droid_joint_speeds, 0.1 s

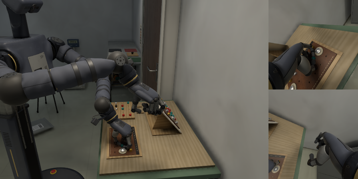R joints 92 37 -83 75 -114 70 -140, 699 -219 255, 0 0 -100, 100 0 0, 28, tips 16 17 107, 16 77 108, 6 43 74, -10 40 66, -21 39 59. L joints 62 -1 -85 71 27 -71 71, 577 -119 12, 1 -1 -100, -99 15 -1, 2, tips 18 -34 105, 25 -57 107, 6 -46 63, -10 -43 56, -22 -41 51. Torso joints 737. Base. Camera 782 -857 625, -19 90 -39, 98 21 1

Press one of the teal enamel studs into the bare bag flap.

[0.01, -0.02, 0.00, 0.00, -0.01, 0.01, 0.01, 0.70, 0.000, 0.000, 0.000, 0.000, 0.000, 0.000, 0.000, 0.000, 0.000, 0.000, 0.000, 0.000, 0.000, 0.000, 0.000, 0.00, 0.02, 0.00, 0.02, 0.00, 0.00, 0.00, 1.00, 0.000, 0.000, 0.000, 0.000, 0.000, 0.000, 0.000, 0.000, 0.000, 0.000, 0.000, 0.000, 0.000, 0.000, 0.000, 0.000, -0.001, 0.000, -0.01]
